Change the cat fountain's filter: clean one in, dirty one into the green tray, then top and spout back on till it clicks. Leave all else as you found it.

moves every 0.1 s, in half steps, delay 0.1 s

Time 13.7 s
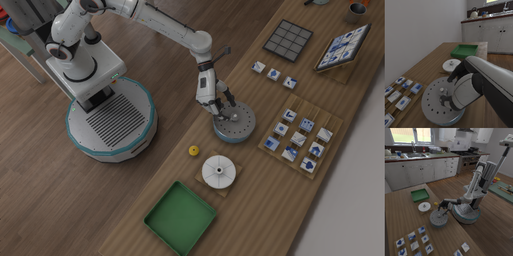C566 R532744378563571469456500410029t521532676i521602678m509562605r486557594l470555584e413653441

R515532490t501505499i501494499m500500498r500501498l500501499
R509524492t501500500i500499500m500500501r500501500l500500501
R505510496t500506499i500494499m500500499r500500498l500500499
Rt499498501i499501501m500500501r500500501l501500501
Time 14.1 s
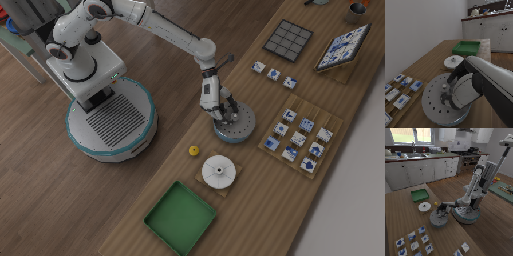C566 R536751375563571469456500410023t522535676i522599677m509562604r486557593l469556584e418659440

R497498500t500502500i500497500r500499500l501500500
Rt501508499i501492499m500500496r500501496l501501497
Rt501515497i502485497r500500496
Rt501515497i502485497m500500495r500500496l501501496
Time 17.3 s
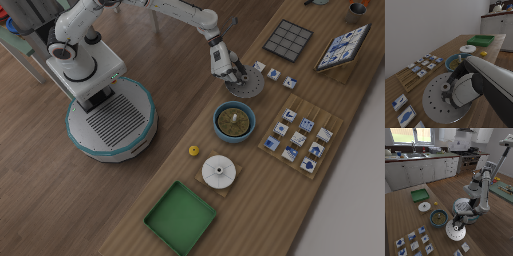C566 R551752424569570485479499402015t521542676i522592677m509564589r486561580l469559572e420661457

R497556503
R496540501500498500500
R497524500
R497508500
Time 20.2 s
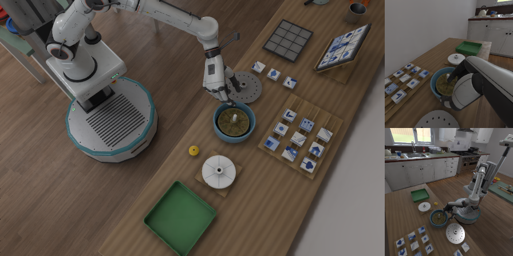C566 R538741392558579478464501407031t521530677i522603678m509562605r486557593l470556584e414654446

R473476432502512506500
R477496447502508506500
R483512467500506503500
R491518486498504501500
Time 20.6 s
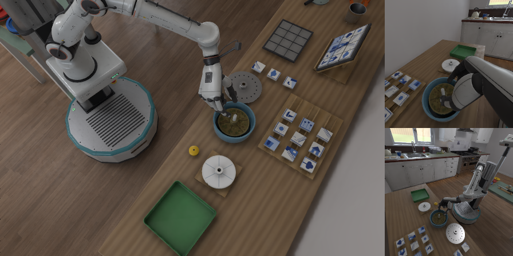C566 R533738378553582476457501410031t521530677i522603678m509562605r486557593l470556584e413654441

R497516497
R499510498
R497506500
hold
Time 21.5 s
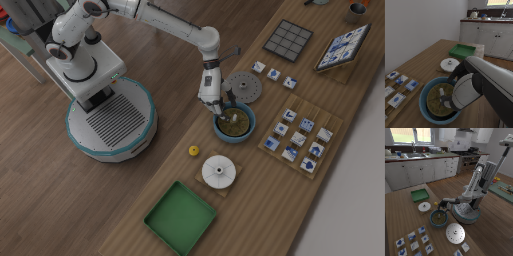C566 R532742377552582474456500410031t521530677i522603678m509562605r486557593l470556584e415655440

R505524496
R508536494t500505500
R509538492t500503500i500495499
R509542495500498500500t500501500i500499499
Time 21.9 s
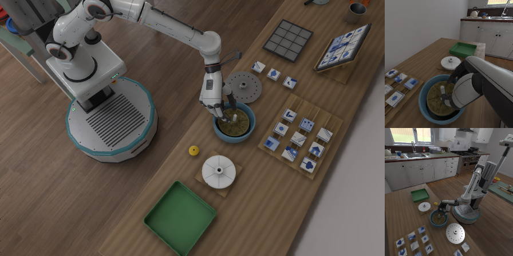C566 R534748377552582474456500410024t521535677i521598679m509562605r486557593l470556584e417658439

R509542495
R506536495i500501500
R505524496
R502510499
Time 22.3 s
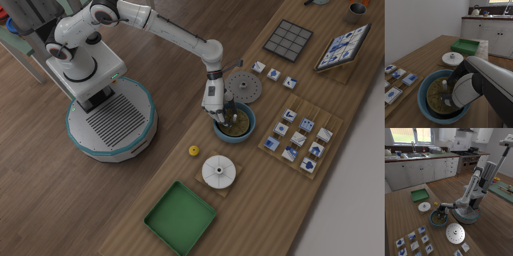C566 R536757375552582475456500410022t521536677i522597678m509562605r486557593l470556584e421663438

hold
hold
Rt500503500i500498500
Rt500505500i500496500
Rt500505500
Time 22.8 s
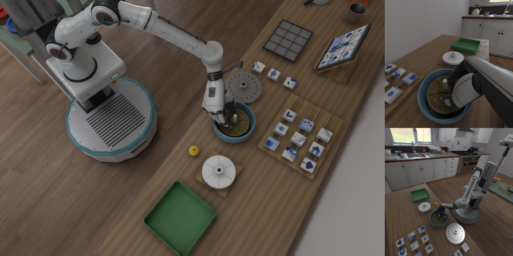C566 R537758375552582475456500410021t522537677i522596678m509562605r486557593l470556584e422664438

Rt500504500i500496500
Rt500504500i500496500
Rt500504500i500496500
Rt500499500i500495500
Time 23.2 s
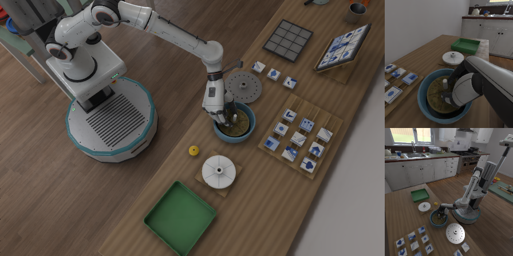C566 R537758375552582475456500410014t522542677i522592678m509562605r486557593l470556584e422664438

Rt500503499i500497499
Rt500508498i500493498m500500497r500501497l500500498
Rt501514497i501490497m500499495r500500496l501500496
R498494501t501513497m500500495r500500496
R497480500t501513497i502488497m500500495r500500496l501501496
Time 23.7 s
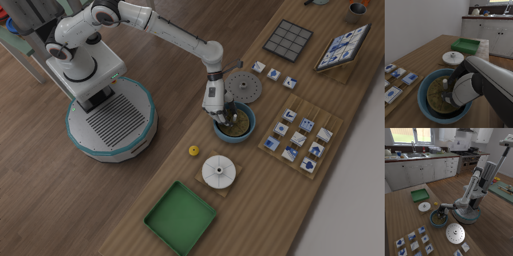C566 R537758375552582475456500410012t521543677i522590678m509562602r486557590l470556581e422664438

R497460500m500500496r500500496l501501496
R497438500m500500496r500501496
R497422500m500500496r499501496l500501497
R497412500m500500496r499501496l500501497
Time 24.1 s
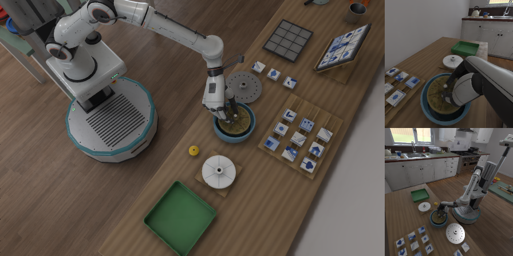C566 R537748375552582475456500410012t521543677i522590678m509562597r487557585l470557577e420661438

R494416492m500500496r499501496l500501497
R478438464500506500500m500500496r500501497l500501497
R461464436500510500500
R451492418500512500500m500501497r500502498
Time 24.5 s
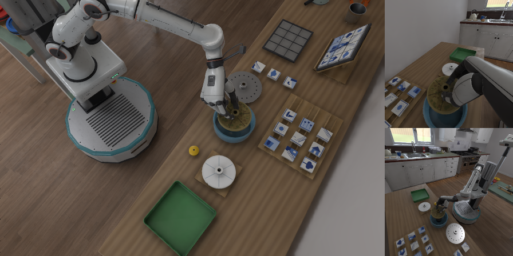C566 R534733370551582473454500411012t521543677i522590678m509562591r486558581l469559573e415656438

R445504411500512500500
R442512408500514500500
R442510408499514498500
R443512412499514498500
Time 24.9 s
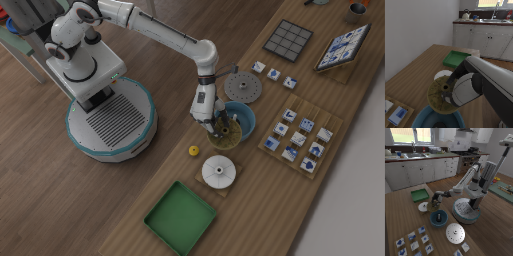C566 R522734350548582469446500416012t521543677i522590678m509563589r486560580l469559573e412655431

R441512409500514500500
R442510408498514501500
R445510411498514501500
R444512409500514500500
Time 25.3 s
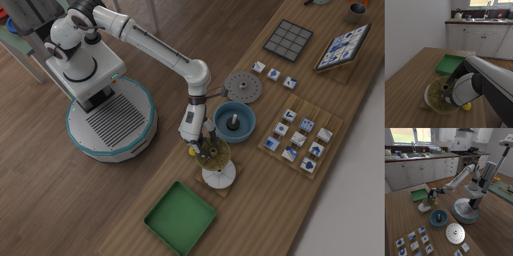C566 R510737330545582465438500422012t521543677i522590678m509563589r486560580l469559573e410655424

R445512411499514498500
R445510411497514500500
R445510411498514501500
R444510409498514501500
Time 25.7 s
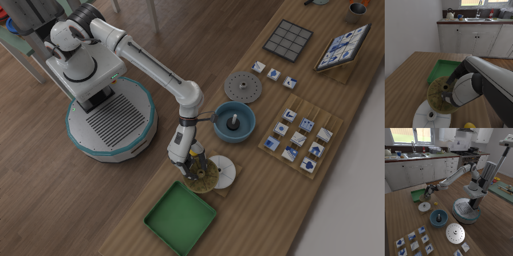C566 R498741310541582460430500428012t521543677i522590678m509563589r486560580l469559573e409659415

R445510411499514498500
R445510411499514498500
R444512409498514501500
R450512420498512501500
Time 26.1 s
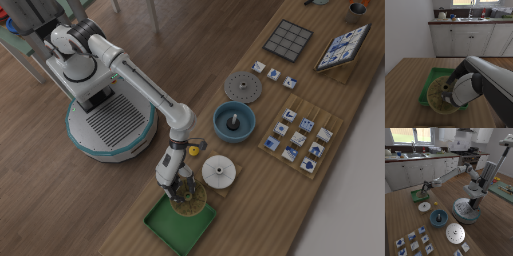C566 R486743289537582457423500436012t521543677i522590678m509563589r486560580l469559573e408665406

R460512435499510498500
R472516456
R484522477497504500500
R494518492
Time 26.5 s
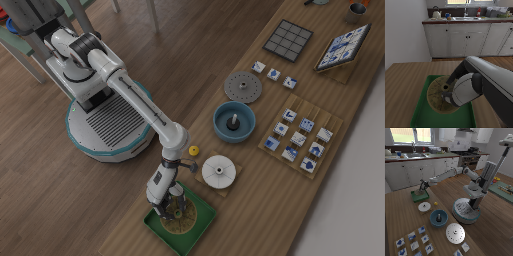C566 R479748276534582455420501440012t521543677i522590678m509563589r486560580l469559573e408672398

R497512500
hold
R498502501
hold
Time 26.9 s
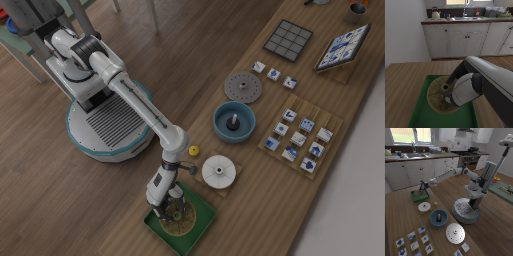C566 R478750276534582453419500441012t521543677i522590678m509563589r486560580l469559573e408674397

hold
hold
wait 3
R500498503
hold
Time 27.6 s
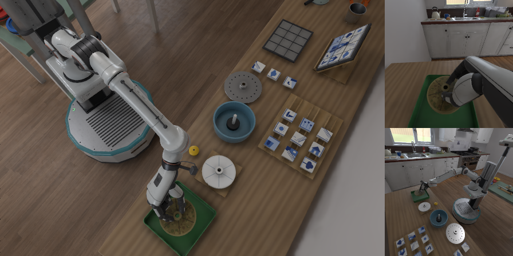C566 R478751276534582453419500441012t521543677i522590678m509563589r486560580l469559573e408674397

hold
hold
R498514501
R498532501
R498550501
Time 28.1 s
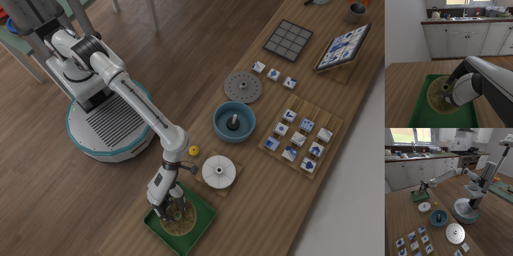C566 R479752276534582453419500441012t521543677i522590678m509563589r486560580l469559573e409674397

R498552501
R497542503
R497524503
R498510501
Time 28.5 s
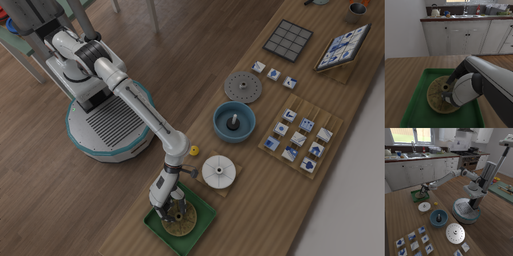C566 R479762276534582453419500441012t521543677i522590678m509563589r486560580l469559573e410678395

hold
hold
Rt502510498i501491498m500501500r499501500
Rt500503499i500497499m500501500r500501500
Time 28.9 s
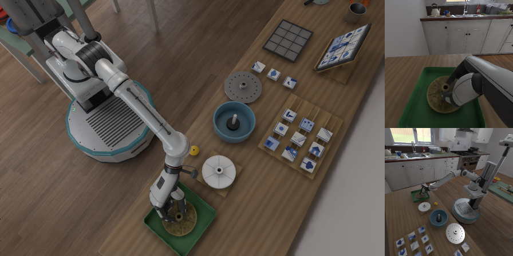C566 R479764276534582453419500441012t521543677i522590678m509563589r486560580l469559573e410679395

Rt500499500i500501500m500499500r500499500
Rt500498500i500501500m500499500r500499500
Rt500498500i500502500
Rt500498500i500502500
Rt500494500i500505500m500500503r500500502l500499502
Rt500495500m500497505r500497504l501497504
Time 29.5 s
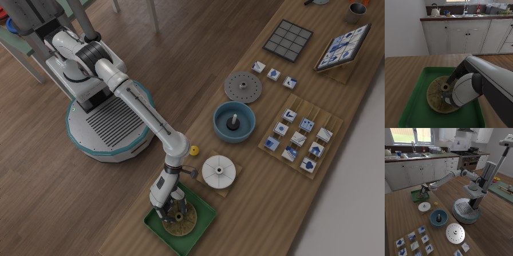C566 R479764276534582453419500441016t522540677i522593678m509563589r486559580l469559573e410679395

Rm500498510r500498508l501497507
Rm500499510r500499506l500499505
R497496500t500499500i500502500m500501508r500500504l500500503
R498484501t500494500i500506500m499502505r500500503l501500502
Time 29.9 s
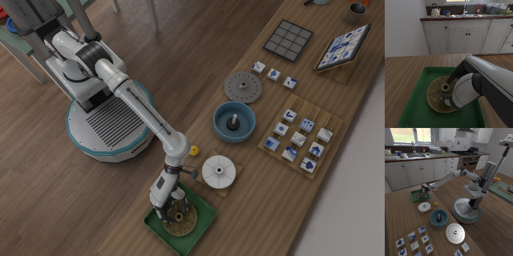C566 R479764276534582453419500441022t521536677i522597678m509560599r486557587l469556579e410679395

R501468504m499500503r500500503l501500502
R511452520500498500500m500500503r500500503l501500502
R525448537500494500500i499501500m500500502r500500503l500500503
R541456557500490500500r500500503
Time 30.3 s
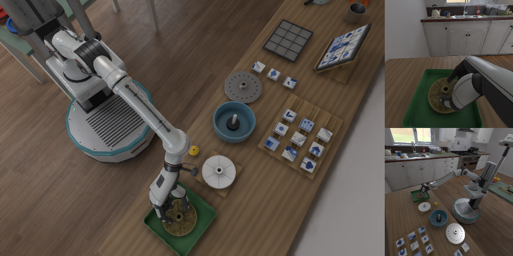C566 R480758277534582454419500441030t521530677i522603678m509561604r486557591l470556582e410676397

R552470573500488500500l500500502
R556478578500486500500
R559480578500486500500
R558480577503488500500
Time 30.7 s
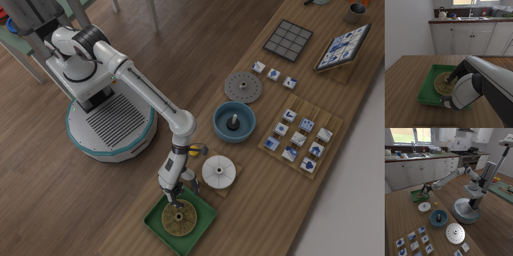C566 R491751292538582457425500434031t521530677i521603678m509562605r486557594l469556584e411668405

R558480580503486500500
R556478578502486499500
R555480576502486499500
R548484564500488500500
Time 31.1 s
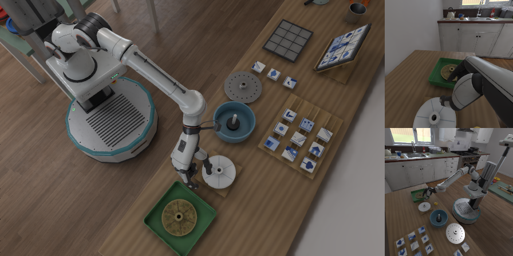C566 R504747310542582461432500427031t521530677i521603678m509562605r486557594l469556584e413664413

R539492554500490500500
R524506535502494499500
R512514518502496499500
R502516506
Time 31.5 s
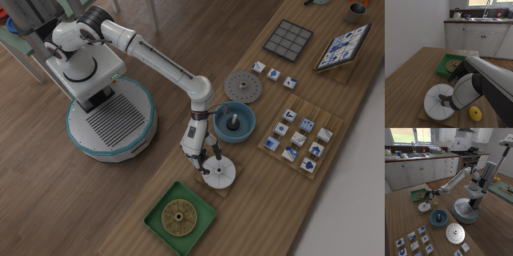C566 R513746322544582464437500422031t521530677i521603678m509562605r486557594l469556584e415663418

R498510501
R497504500
R497502500
hold
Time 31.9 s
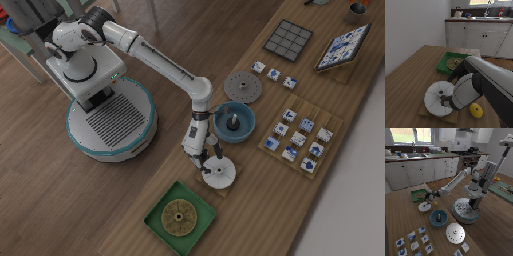C566 R514748323545582464438500422031t521530677i521603678m509562605r486557594l469556584e415664418

hold
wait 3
R496498498
hold
hold
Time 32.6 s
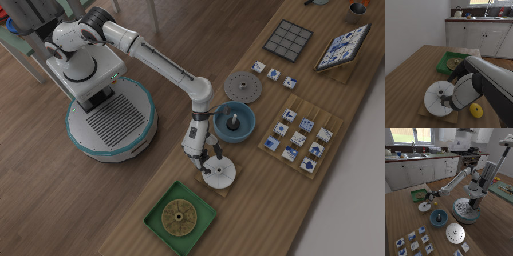C566 R514749322545582465438500422031t521530677i521603678m509562605r486557594l469556584e415664418

hold
R503508497t500506500i500494500
R508522494
R512534490t500501500i500498500
R515538487t500505499i500495499m500500499r500500499l501500499
